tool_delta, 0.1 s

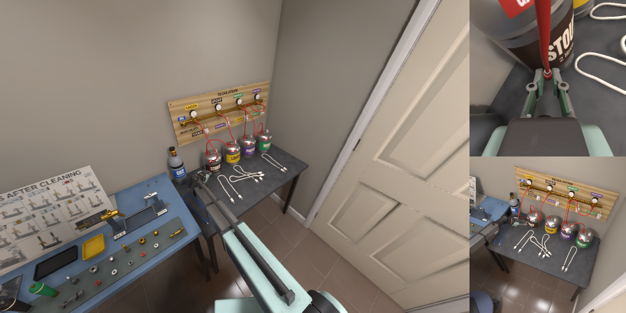R -193 804 822, 20 52 83, 88 28 -38, 15. Head -4 38. Camera 865, 0 62 79, 100 0 0

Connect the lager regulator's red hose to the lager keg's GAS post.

R511496488500500500485 E499500
